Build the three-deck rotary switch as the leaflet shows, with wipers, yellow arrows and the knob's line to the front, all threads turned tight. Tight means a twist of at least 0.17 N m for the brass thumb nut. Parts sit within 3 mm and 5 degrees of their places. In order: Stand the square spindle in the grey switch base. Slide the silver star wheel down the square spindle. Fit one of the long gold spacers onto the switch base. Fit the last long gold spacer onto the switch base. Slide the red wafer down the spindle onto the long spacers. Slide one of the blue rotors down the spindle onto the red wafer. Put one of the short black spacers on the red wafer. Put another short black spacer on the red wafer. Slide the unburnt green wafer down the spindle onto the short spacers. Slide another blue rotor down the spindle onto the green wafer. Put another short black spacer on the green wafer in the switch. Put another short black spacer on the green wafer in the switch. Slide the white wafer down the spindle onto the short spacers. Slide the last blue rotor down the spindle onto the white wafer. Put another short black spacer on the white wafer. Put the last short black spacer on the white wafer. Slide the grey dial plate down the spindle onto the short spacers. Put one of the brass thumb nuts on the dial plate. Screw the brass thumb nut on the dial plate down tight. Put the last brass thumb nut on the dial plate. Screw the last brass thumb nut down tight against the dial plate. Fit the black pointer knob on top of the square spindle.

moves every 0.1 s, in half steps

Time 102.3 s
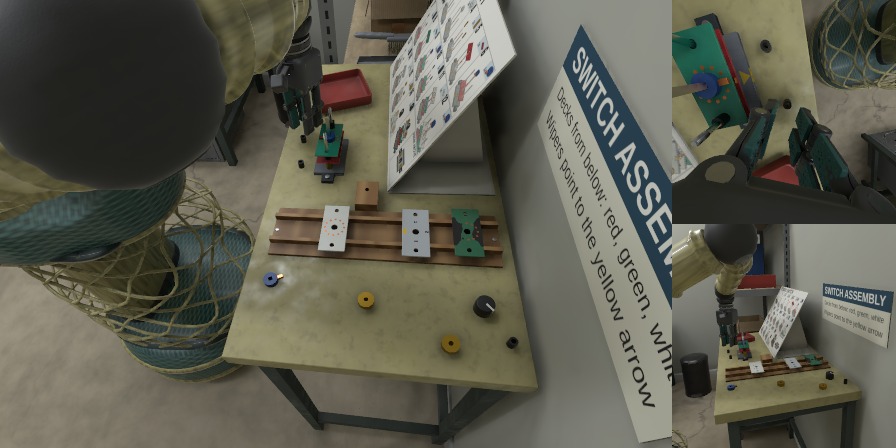C553 R475621407500600499419500559023e471525293

R502540502e513518511
R500534502e513518509
R500520502e509510505
Re502502502
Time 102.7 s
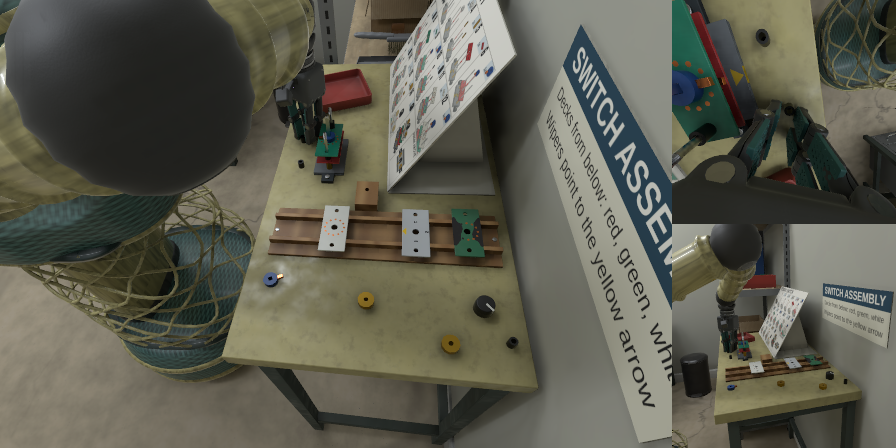C553 R476627407499600499419500559019e474528295

hold
R500500500500500500489
R500500500
hold
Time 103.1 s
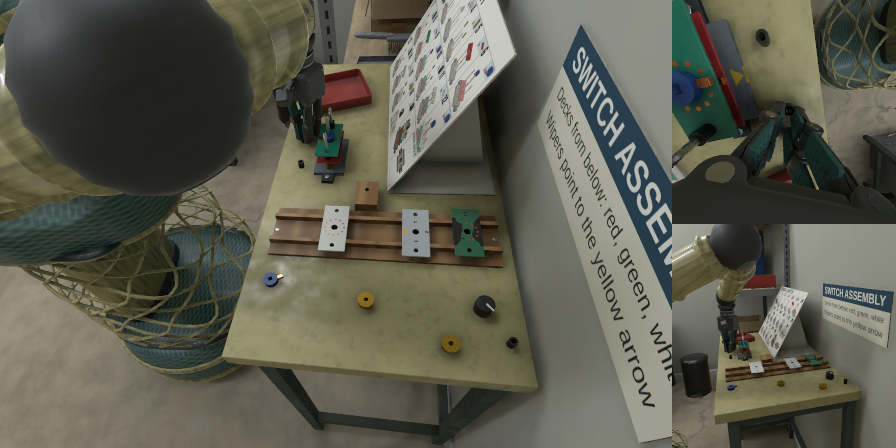C553 R476627407499600499419500559011e474529295

hold
hold
R500500500500500500497
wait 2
R500478500
R500454500500504498500e485478494
R498428500500524498500e475462493
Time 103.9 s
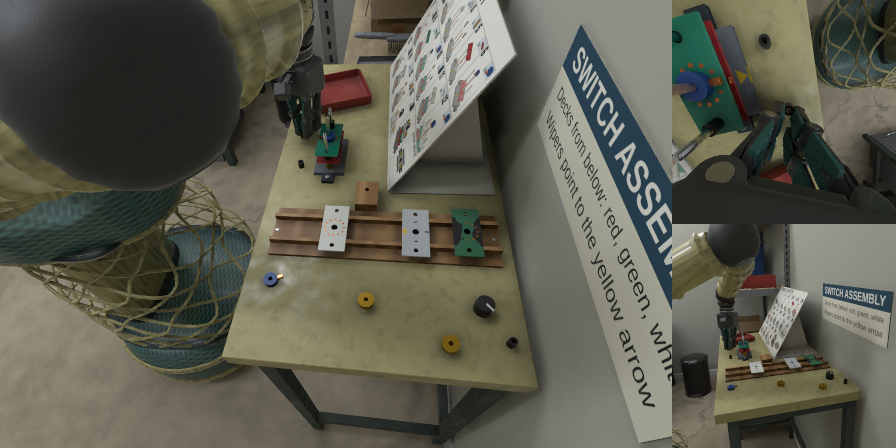C553 R476622407500600499420501560010e472526294

R500414500498546500500e465446492
R505410493498562500500e457438491
R508418483500570500500e450438483
R515430470500572500500e447446474
